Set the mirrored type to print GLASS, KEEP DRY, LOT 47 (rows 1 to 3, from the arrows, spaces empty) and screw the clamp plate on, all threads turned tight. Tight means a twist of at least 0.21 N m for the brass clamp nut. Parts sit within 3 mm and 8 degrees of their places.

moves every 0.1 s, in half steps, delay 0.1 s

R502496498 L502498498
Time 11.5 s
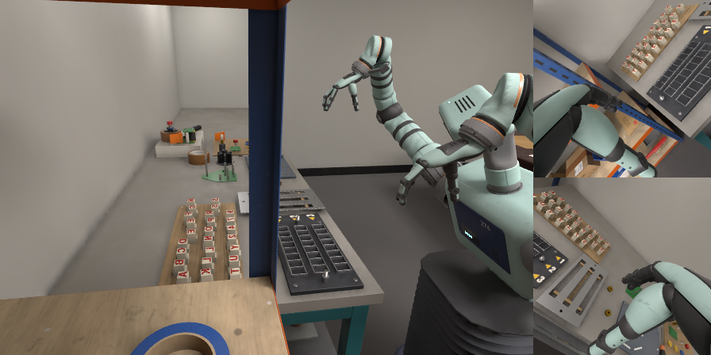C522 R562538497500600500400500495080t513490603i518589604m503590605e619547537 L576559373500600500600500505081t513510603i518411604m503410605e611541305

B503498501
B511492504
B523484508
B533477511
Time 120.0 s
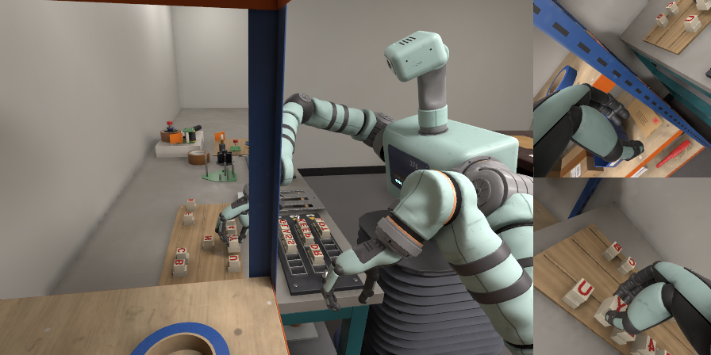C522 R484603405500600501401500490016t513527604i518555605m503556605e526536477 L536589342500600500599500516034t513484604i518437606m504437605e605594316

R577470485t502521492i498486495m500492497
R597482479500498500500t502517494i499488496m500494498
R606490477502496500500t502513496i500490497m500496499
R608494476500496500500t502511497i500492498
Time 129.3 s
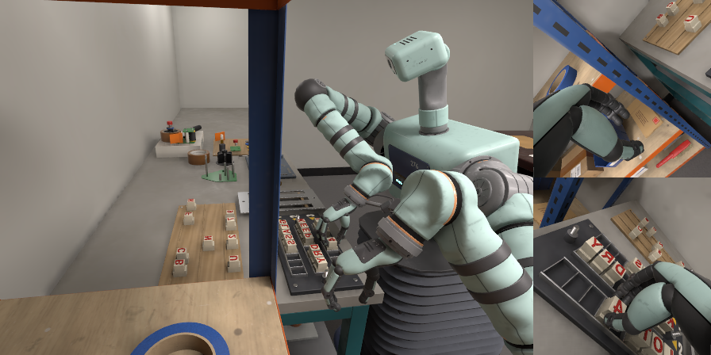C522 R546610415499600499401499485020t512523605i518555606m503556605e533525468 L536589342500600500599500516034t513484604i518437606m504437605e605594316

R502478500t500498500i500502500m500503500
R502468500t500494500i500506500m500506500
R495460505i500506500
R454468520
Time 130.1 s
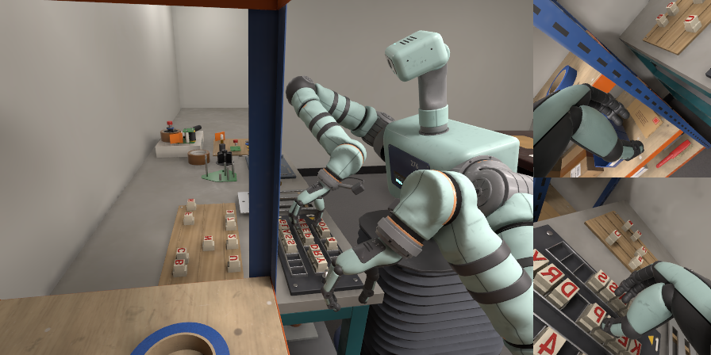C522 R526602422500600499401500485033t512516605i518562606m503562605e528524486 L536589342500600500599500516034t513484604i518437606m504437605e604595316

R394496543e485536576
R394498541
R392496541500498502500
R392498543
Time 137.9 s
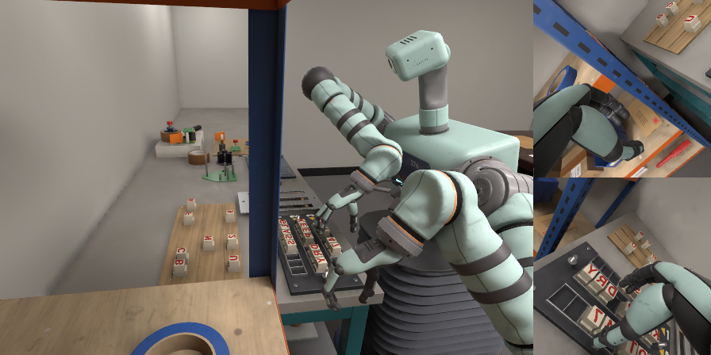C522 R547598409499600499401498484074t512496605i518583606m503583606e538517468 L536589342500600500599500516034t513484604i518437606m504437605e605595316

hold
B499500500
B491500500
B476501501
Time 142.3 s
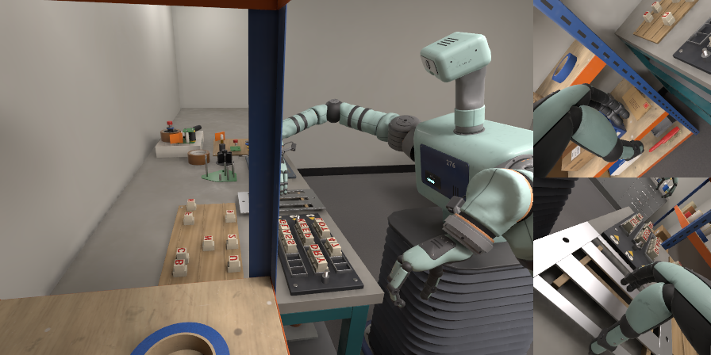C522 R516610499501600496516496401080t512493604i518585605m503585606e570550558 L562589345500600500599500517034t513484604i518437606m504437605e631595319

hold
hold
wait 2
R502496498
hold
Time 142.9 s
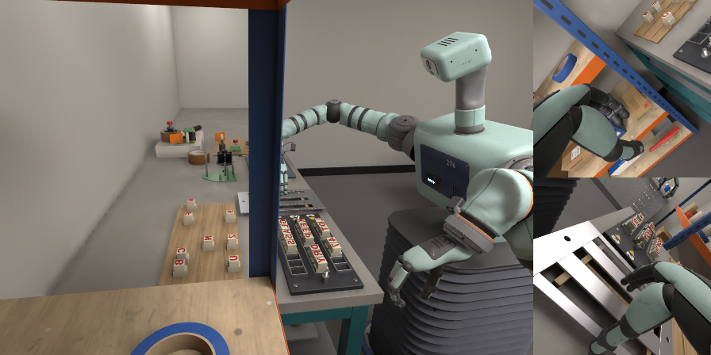C522 R516610499501600496516496401080t512493604i518585605m503585606e570550558 L562589345500600500599500517034t513484604i518437606m504437605e631595319

hold
hold
R502518498t500506500i500493500m500495499e493506494
R503536497t500511500i500487500m500490499e488514491
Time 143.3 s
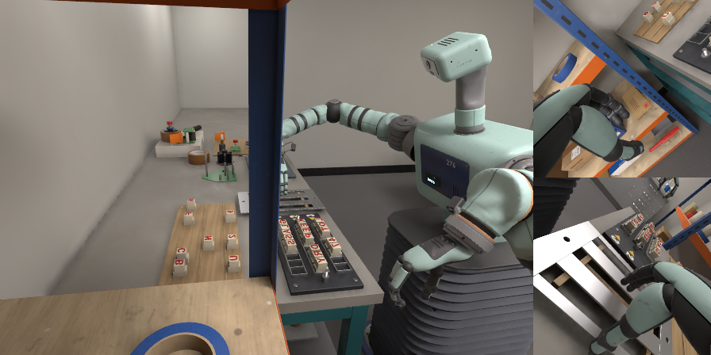C522 R516611498501600496516496401079t512493604i518585605m503585606e570550558 L562588345500600500599500517034t513484604i518437606m504437605e631595319

R502534498t500512500i500487500m500488500e491514494
R504522501t500510499i500487500m500487500
R504510501t500497500i500499501m500491501
Rt501516500i499489500m500497500
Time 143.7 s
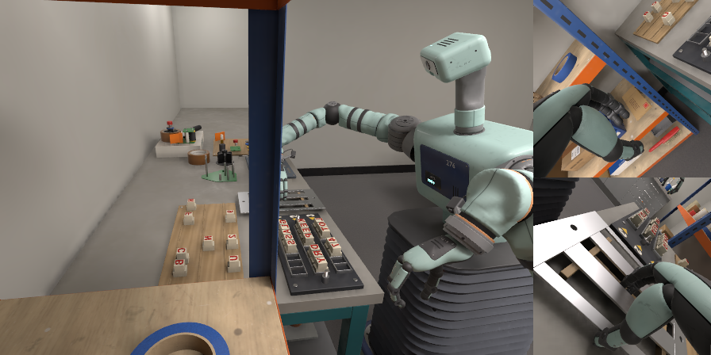C522 R516617498501600496516496401061t512501604i518575605m503575605e569552557 L562589344500600500599500517034t513484604i518437606m504437605e631595319

Rt502533497i499480498m500493499
Rt503547491i499473495m500491498
Rt503544491m500490498
Rt504544489i499471494m500488498
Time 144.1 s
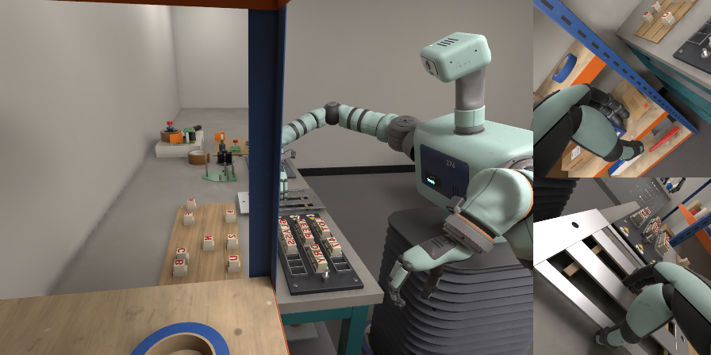C522 R516618498501600497516497401056t512504604i518573605m503572605e569552557 L562588345500600500599500517034t513484604i518437606m504437605e631595319

Rm500488498
Rt504541490i499470494
hold
hold
Rt502521498i500486499m500497500
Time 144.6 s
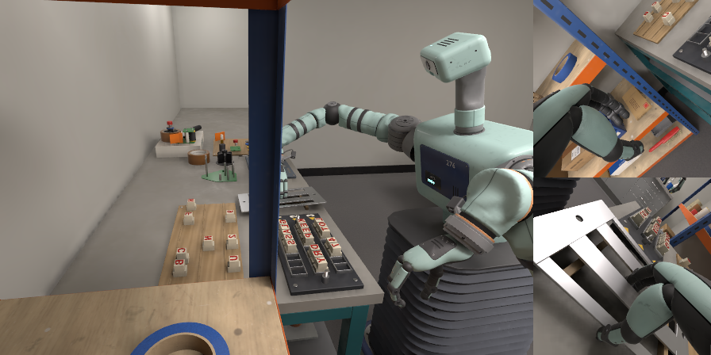C522 R516618498501600497516497401050t512506604i518571604m503567604e569552557 L562589344500600500599500517034t513484604i518437606m504437605e631595319

Rt500501500i500500501m500500501
Rt500499500i500501500m500501500
Rt500499500i499501500m500501500
Rt500499500m500502499
Ri500501500m500503499
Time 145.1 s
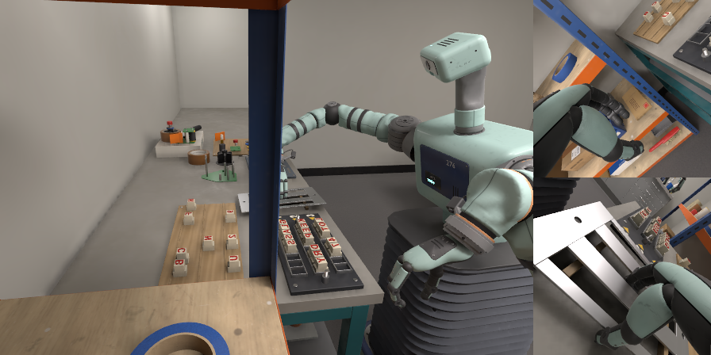C522 R516618498501600497516497401056t511503604i518574605m503569605e569552557 L562589344500600500599500517034t513484604i518437606m504437605e631595319

Rt501495500i500507500m500510500
Rt501489500i500514500m500516500
Rt502489499m500518499
Rt501494500i500513499m500517499
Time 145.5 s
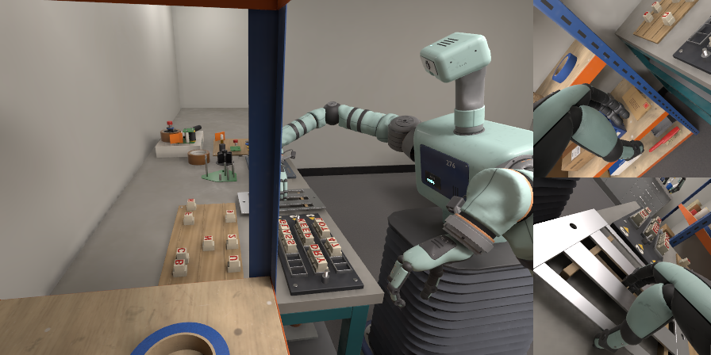C522 R516618499501600497516497401066t512497604i518576606m503577605e569552557 L562588345500600500599500517034t513484604i518437606m504437605e631595319

Rt501500500i500516495m500515499
Rt500503501i501516495m500515499
Ri501517494
Ri501518493m500515498
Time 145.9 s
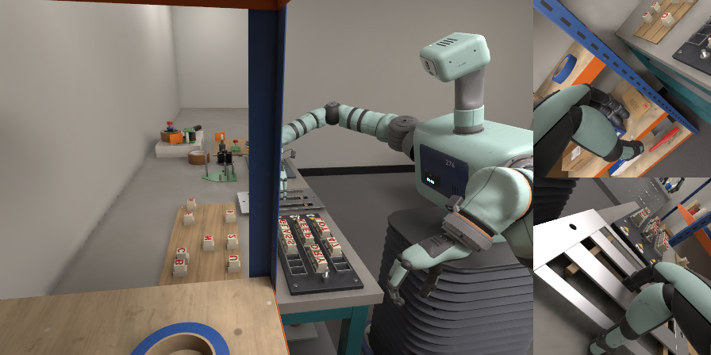C522 R516618500500600496515496401076t513492604i517579607m503582605e570552558 L562588345500600500599500517034t513484604i518437606m504437605e631595319

Ri501519493m500515498
Ri501520492m500516498
Ri501521492
R504492484i501521491m500516498
R504484484i501522491
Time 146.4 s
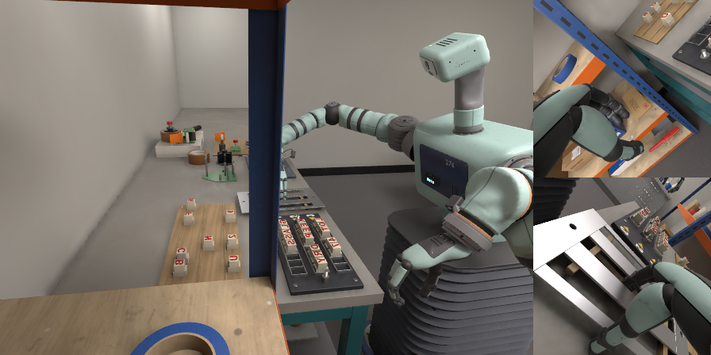C522 R516618500500600496515496401076t513493604i518581607m504583605e570552558 L562588345500600500599500517034t513484604i518437606m504437605e631595319

R506470485i501520492m500516497
R505458495i500501500m500497500
R502462502i499489505m500491501
Ri499486506m500488502
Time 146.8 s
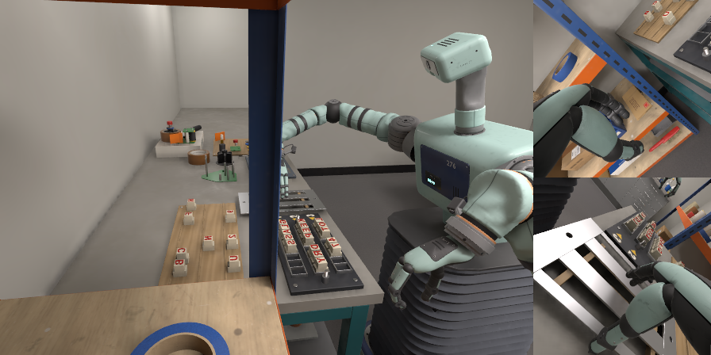C522 R516611497500600497516497401080t513494605i518598600m504595604e570550558 L562589344500600500599500517034t513484604i518437606m504437605e631595319

hold
R502498498i500494502
R502496498
R505508497t500505500i500495500m500495500
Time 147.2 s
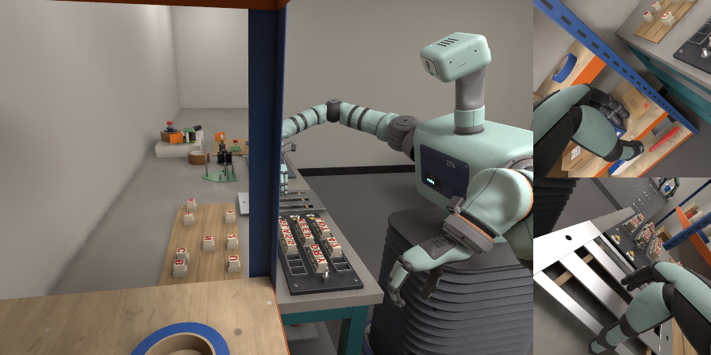C522 R516610498501600496516496401079t513494605i518586605m504586605e570549558 L562589345500600500599500517034t513484604i518437606m504437605e631595319

R506528493t500511500i500490500m500489500
R506538493t500511500i500489500m500488500
R503528497t500510500i500490500m500488500
R502516498t499500500i500501500m500499500
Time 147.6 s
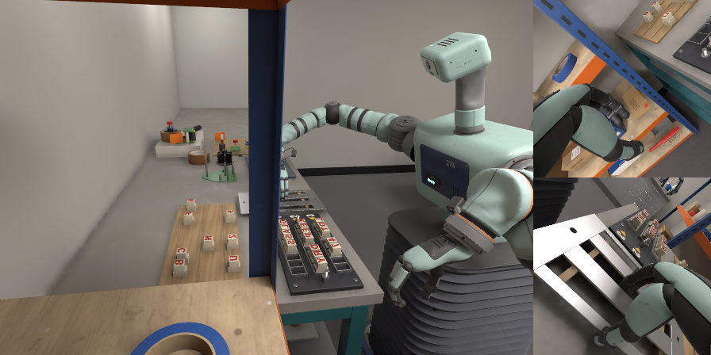C522 R517616497501600496516496401063t513501605i518577605m504577605e569552558 L562589345500600500599500517034t513484604i518437606m504437605e631595319

Rt500516500i500492500m500497499
R502504502t502533497i499482500m500492500
Rt503544491i499473497m500488499
Rt503541492m500486499
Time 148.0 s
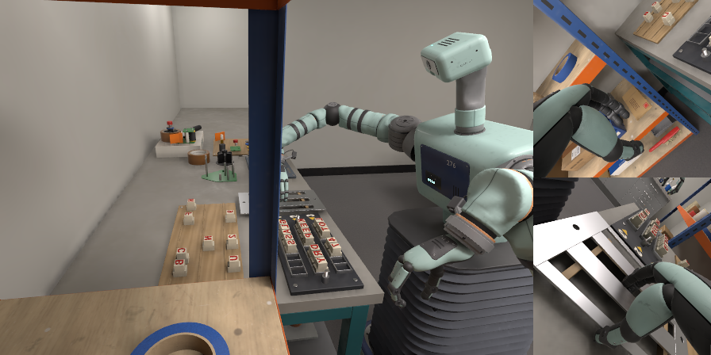C522 R517617497501600496516496401059t513504605i518576606m504576605e569553557 L562589344500600500599500517034t513484604i518437606m504437605e631595319

Rt503540490i499470495m500483498
Ri500467494m500482497
hold
hold
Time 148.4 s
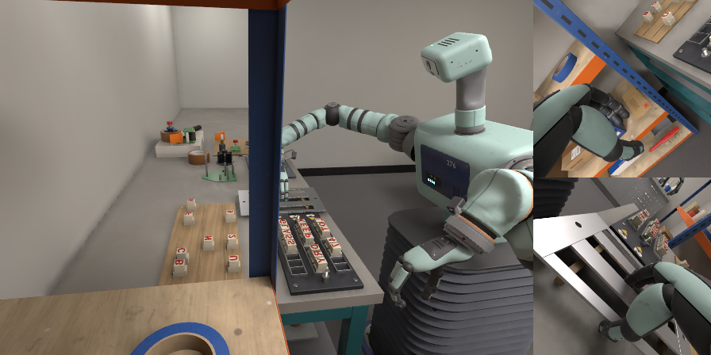C522 R517617496501600495516495401049t513513604i518575605m504573604e569553557 L562589344500600500599500517034t513484604i518437606m504437605e631595319

hold
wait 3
R501490504
R501476504
R502452500i498469494m500486497e502476498
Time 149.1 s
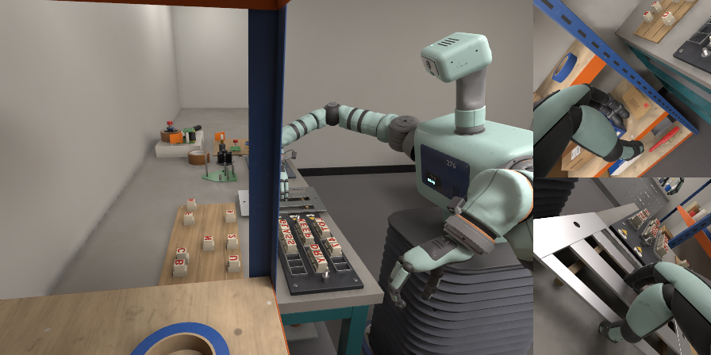C522 R517617497501600496516496401048t513512603i519574605m504571605e569553557 L562589344500600500599500517034t513484604i518437606m504437605e631595319

R505438495500502502500
R512442476500514502500
R518456457500526500500
R521466445498532500500
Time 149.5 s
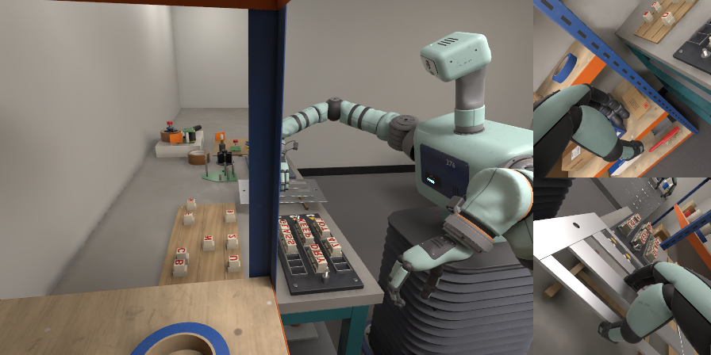C522 R517607495500600497511497401047t513511603i518573605m504570605e571547558 L562588345500600500599500517034t513484604i518437606m504437605e631595319

R522468439498536500500
R523470437498536500500
R523472436498536502500
R523478436498536502500e488470479
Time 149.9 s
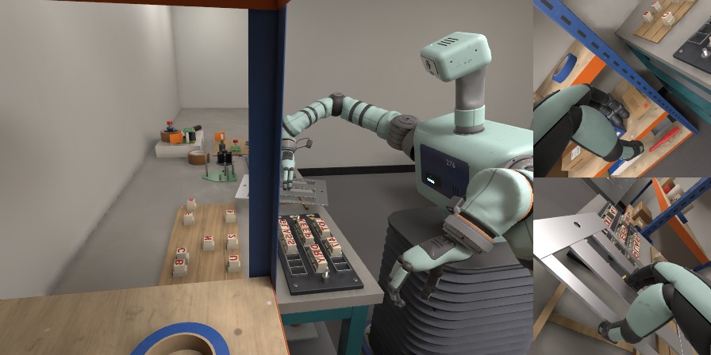C522 R522601482500600497485497401047t513511603i518573605m504570605e572543558 L562589345500600500599500517034t513484604i518437606m504437605e631595319

R525480434498536502500e482470473
R525484434498536500500e477474468
R525486434498536500500e470478460
R525490434498536502500e467480456
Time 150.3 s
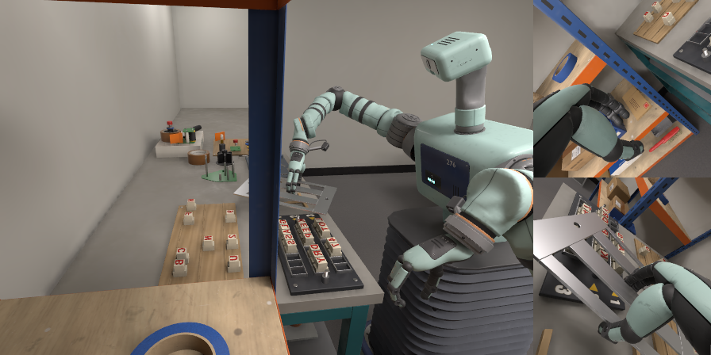C522 R526597468499600497459497409047t513511603i518573605m504569604e569536553 L562588344500600500599500517034t513484604i518437606m504437605e631595319

R525490434498536502500
R523492434498536502500
R523494434498536502500
R524494432498536502500
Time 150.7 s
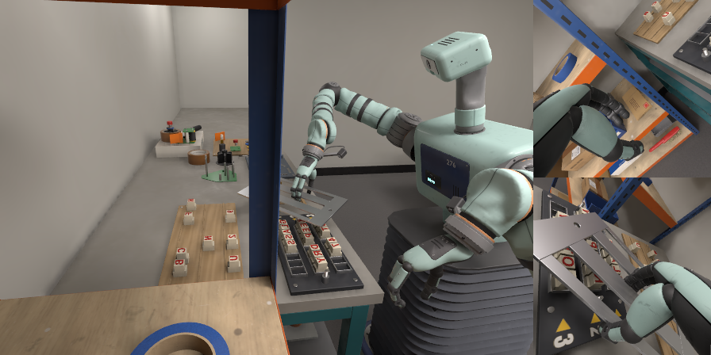C522 R531597453498600498436497423047t513511603i518573605m504569604e561532542 L562589344500600500599500517034t513484604i518437606m504437605e631595319

R523496434498536502500
R525498434498536502500
R525500434498536502500
R525504434498536502500
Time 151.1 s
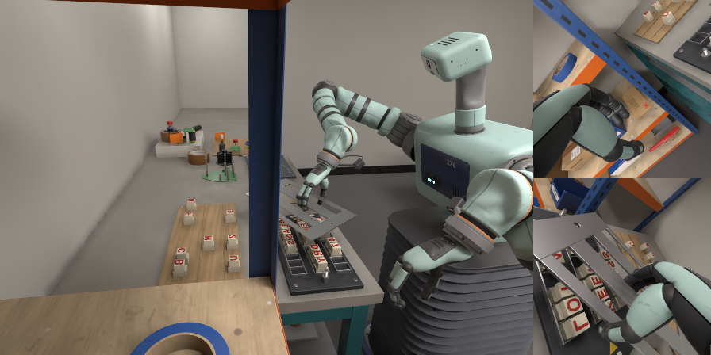C522 R536597438497600498418496443047t513511603i518573605m504569604e553529523 L562589344500600500599500517034t513484604i518437606m504437605e631595319

R525506436500536502500
R524508438500536502500e502484385
R524510438498536502500e511484390
R520510447498530502500
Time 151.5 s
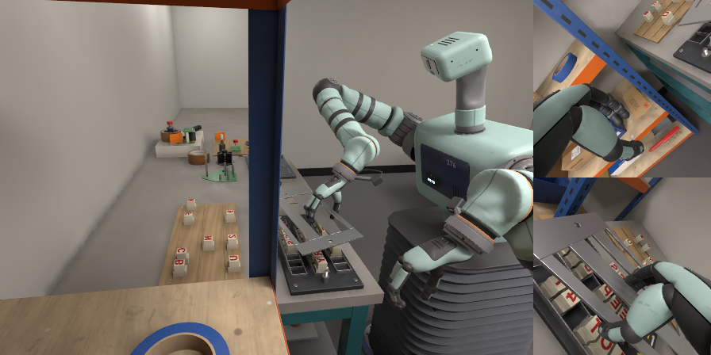C522 R541599423496600500406496467047t513511603i518573605m504569604e551525498 L562589344500600500599500517034t513484604i518437606m504437605e631595319

R515508462500522502500
R510502482500512502500
R505496497
Rt502534491m500489498
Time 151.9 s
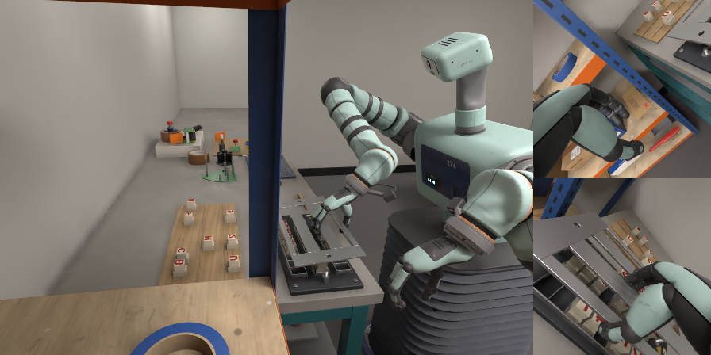C522 R544602414495600500401495484047t513511603i518573605m504569604e554524483 L562589344500600500599500517034t513484604i518437606m504437605e631594319

hold
hold
hold
hold
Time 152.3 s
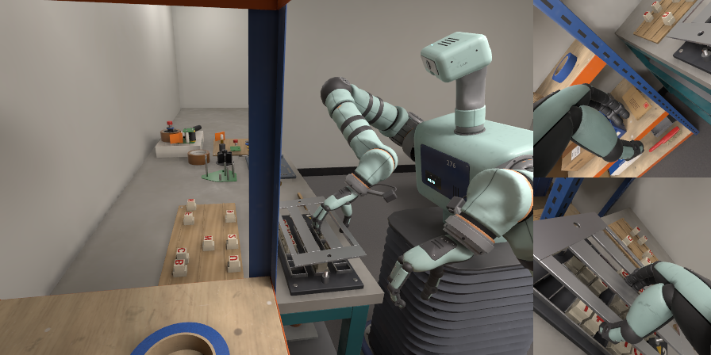C522 R544602414495600500401495484047t513512603i518573605m504569605e554524483 L562589344500600500599500517034t513484604i518437606m504437605e631594319

hold
hold
R502516502498502500500
R500536502497502497500
R500532502
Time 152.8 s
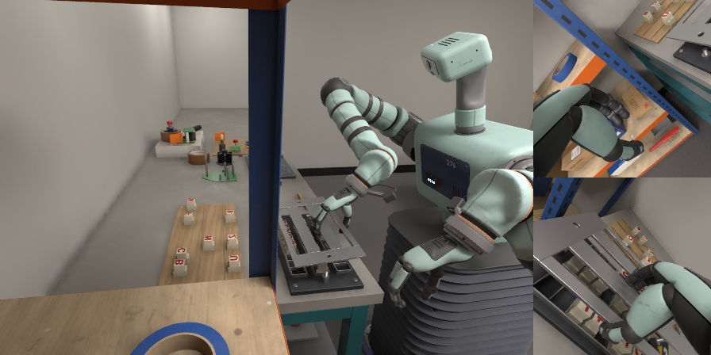C522 R544603414496600499401496485047t512512603i518573605m504569605e554525483 L562589344500600500599500517034t513484604i518437606m504437605e631594319

R500516502498500500500
R502508502
R503506503
R504506501
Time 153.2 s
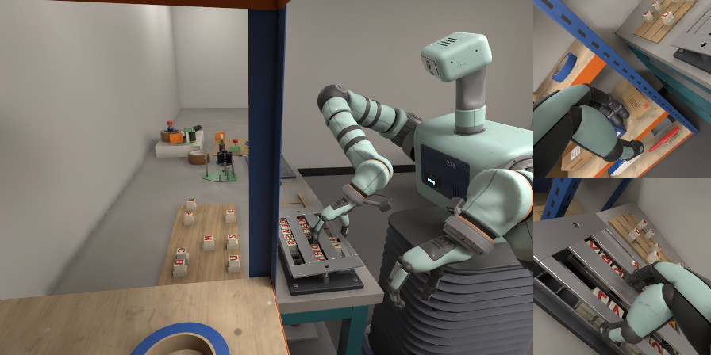C522 R544609414498600498401497485047t512512603i518573605m504569605e552530482 L562589344500600500599500517034t513484604i518437606m504437605e631594319

R502506500
R502506502
R502504502
R502500502
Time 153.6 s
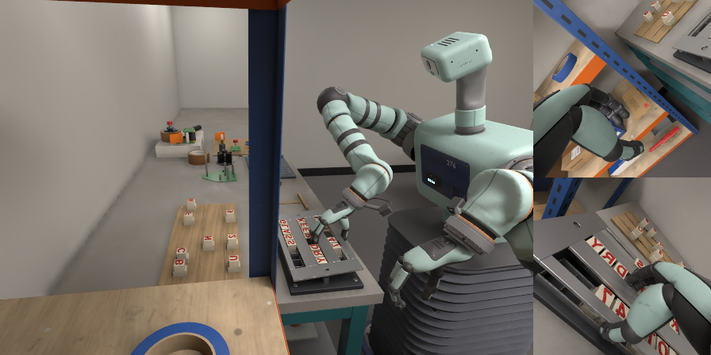C522 R544612414498600498401497485047t512512603i518573605m504569605e552531481 L562589344500600500599500517034t513484604i518437606m504437605e631595319

hold
hold
R502496502t502526495i499477497m500491498
Rt501509499i500492500m500497499
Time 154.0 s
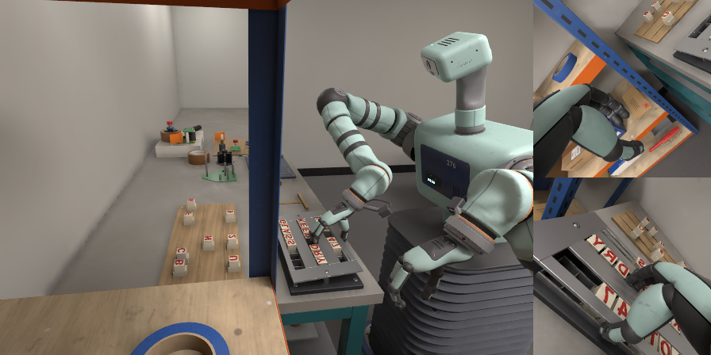C522 R544613414498600498401497485047t512512603i518573605m504569605e552532481 L562589344500600500599500517034t513484604i518437606m504437605e631594319

Rt500499500i500501500m500501500
Ri500501500m500501500
Rt500499500i500501500m500501500
Rt500499500i500501500m500501500
Rt500494500i500504500m500505500
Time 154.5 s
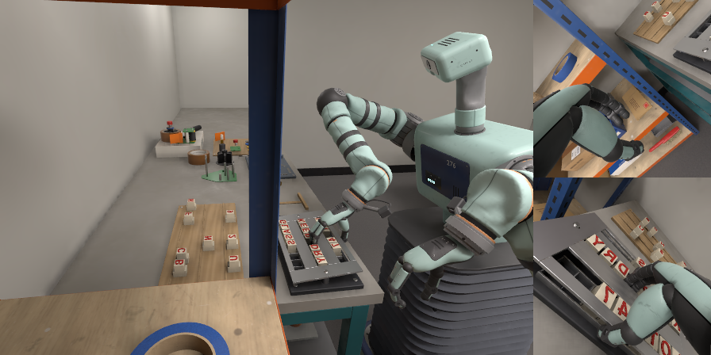C522 R544613414497600498401497485054t512508603i518576605m503572605e552532481 L562589344500600500599500517034t513484604i518437606m504437605e631595319

Rt500487501i500510500m500512500
Rt501483500i500510500m500517499
Rt501485499i500505501m500515499
Rt501494500m500505500
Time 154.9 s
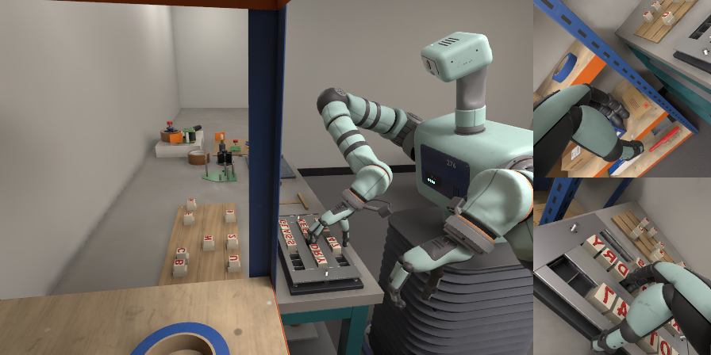C522 R544612414497600498401497485080t513494604i518587605m503586605e552532481 L562589344500600500599500517034t513484604i518437606m504437605e631595319

Rt500501501m500498501
R502496502
R502484502m500497500
R502468502
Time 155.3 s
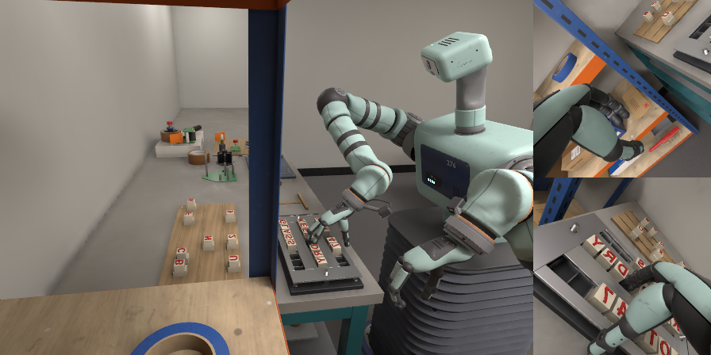C522 R544612414497600498401497485080t513492604i518586605m503587606e552532481 L562589344500600500599500517034t513484604i518437606m504437605e631595319

R503444503t500501500
R503430503
R502450502
hold
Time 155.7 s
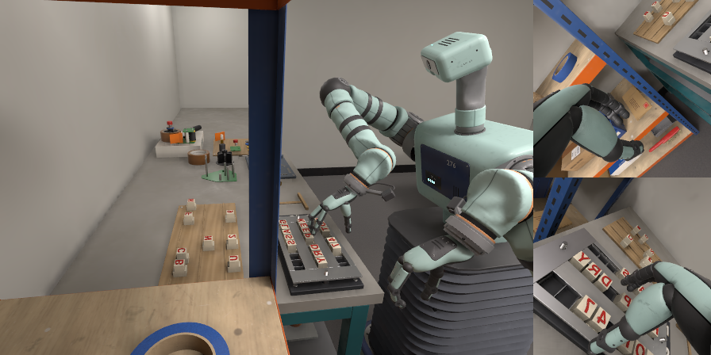C522 R544601414497600498401497485080t513493604i518586605m503586605e554525484 L562589344500600500599500517034t513484604i518437606m504437605e631595319

hold
R502498500
hold
Lt500503501i499496501m500503498
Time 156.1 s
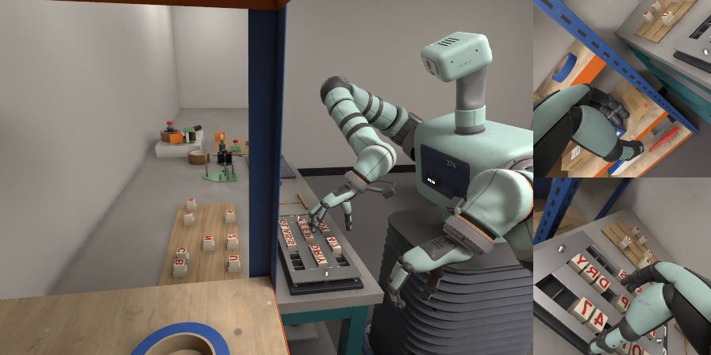C522 R544600414497600498401497485080t513493604i518586605m503586605e554524484 L562589344500600500599500517034t513484604i518437606m504437605e631595319

Lt500511501i498487501m500515489
Lt500520501i496479500m501525473
Lt500523498i496478497m501522464
Lm501512469
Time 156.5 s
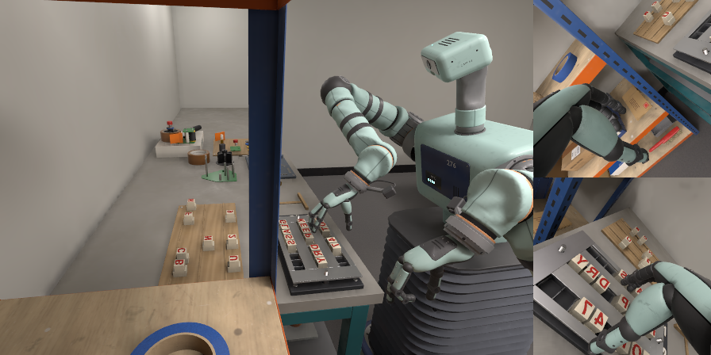C522 R544600414497600498401497485080t513493604i518586605m503586605e554523484 L562589344500600500599500517046t512497606i515421607m504457588e631595319

R502496502 Lt500509498m501502482
Lm501500492
hold
hold
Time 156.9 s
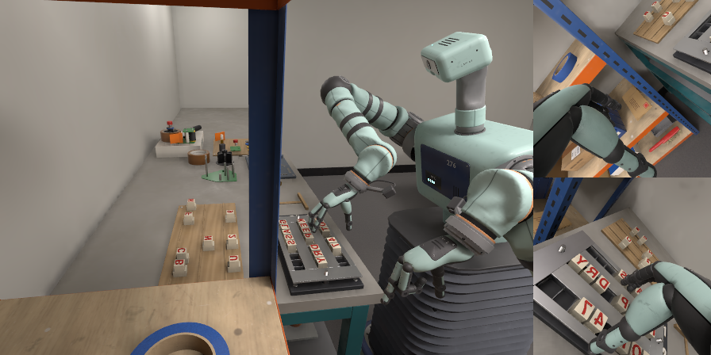C522 R544600414497600498401497485080t513493604i518586605m503586605e554523484 L562589344500600500599500517059t512510603i513415605m505463563e631595319

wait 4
Rm500498500
Rt500499500i499501499m500485497
Rt500498500i497503499m501462485
Rt500497499i496503498m502455465
Ri496503499m502466462
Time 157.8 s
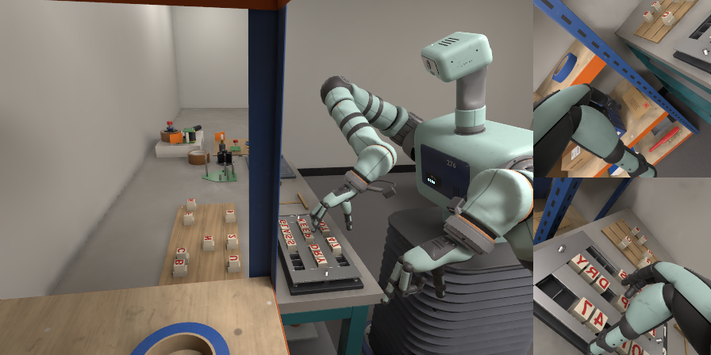C522 R544600414497600498401497485070t513492604i516587605m504561598e554523484 L562589344500600500599500517059t512510603i513415605m506463562e631595319

Rm501485471
hold
hold
hold
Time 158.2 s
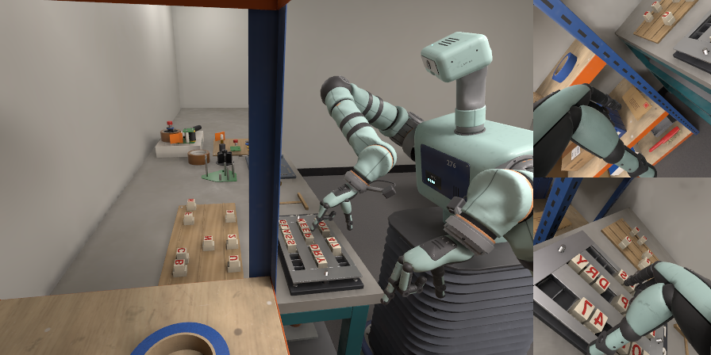C522 R544600414497600498401497485059t513490603i513589604m505536563e554523484 L562589344500600500599500517059t512510603i513415605m506463562e631595319

Rt500499500
hold
hold
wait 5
R492498545500494500500t500504501i500496501
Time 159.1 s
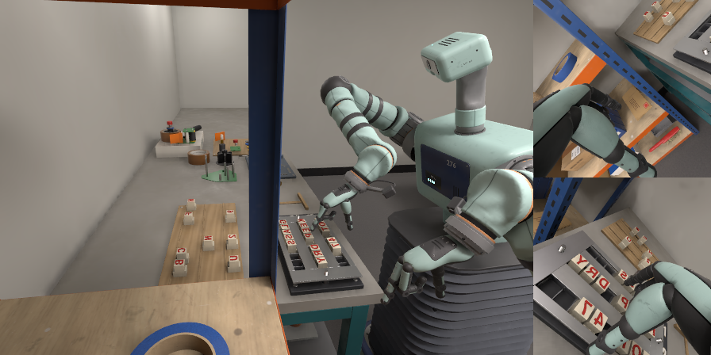C522 R544600414497600498401497485061t513489603i513589604m505536563e554523484 L562589344500600500599500517059t512510603i513415605m506463562e631595319

R480498588500488500500t500510501i500490501
R476500605500488500500t500511501i500489501
R476500605502488500500t500513500i500487500
R477500601502488498500t500512500i500487500
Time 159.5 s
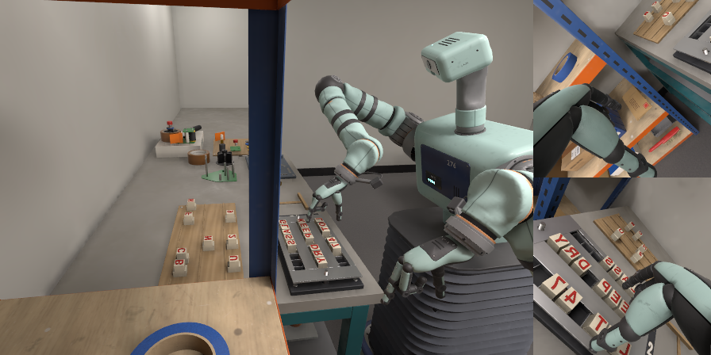C522 R540600429497600497402497479048t513497605i513580605m505536563e552524501 L562589344500600500599500517059t512510603i513415605m506463562e631595319

R477498599502488498500t500512500i500489500
R477498601502486498500t500507500m500500499
R477500601500486498500t500519498i501483498m500500498
R477500601500488500500t500503500i500499500m500501500
